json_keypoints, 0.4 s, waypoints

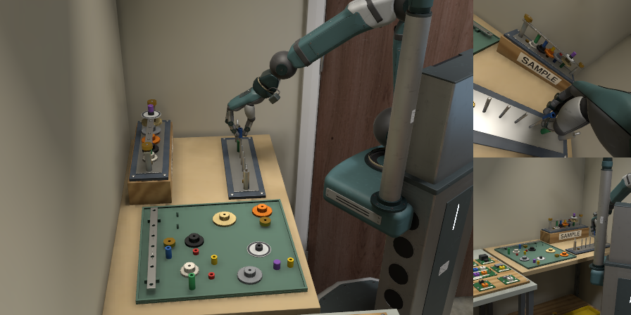R 396 262 900, 0 0 -100, 81 59 0, 6, tips 15 36 124, 24 56 125, 6 57 125. Base. Camera -689 1231 1641, 65 -57 -49, -66 -75 0
{"arm": {"points": [395.6, 261.4, 1019.7, 385.5, 254.1, 899.7, 406.2, 269.1, 899.7], "thumb": [14.9, 35.9, 124.4], "index": [23.7, 55.8, 125.3], "middle": [6.2, 57.1, 125.4]}, "base": [0.0, 0.0, 0.000]}

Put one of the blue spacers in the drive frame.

{"arm": {"points": [394.2, 261.5, 1014.5, 386.4, 255.7, 894.5, 402.6, 267.4, 894.5], "thumb": [15.5, 41.5, 122.4], "index": [24.0, 54.0, 125.9], "middle": [6.7, 55.0, 124.5]}}
